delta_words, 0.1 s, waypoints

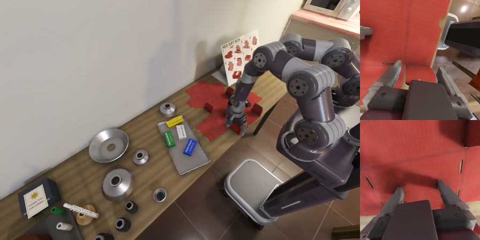R 343 829 720, 0 100 0, 76 0 65, 92. L 325 817 556, 14 98 -16, 64 -22 -74, 94. Base. Camera 844, -1 79 61, 100 1 0

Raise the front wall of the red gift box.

R right 1 down 11 tipaway 0 open 1 L left 2 away 2 tipaway 0 B500500500
